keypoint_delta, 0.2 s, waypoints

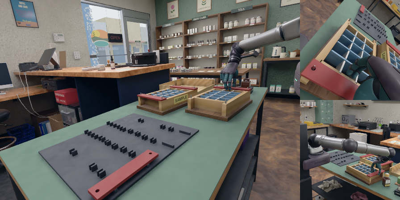R 445 204 924, 0 100 -1, -75 -1 -67, 55, tips 15 12 124, 24 82 125, 7 82 125, -9 40 65, -21 39 60. Base. Camera 291, -2 26 97, 100 8 0

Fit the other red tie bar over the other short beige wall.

R500486500504500504497500498t500500500i500500500m500500500r500500500l500500500 B500500500
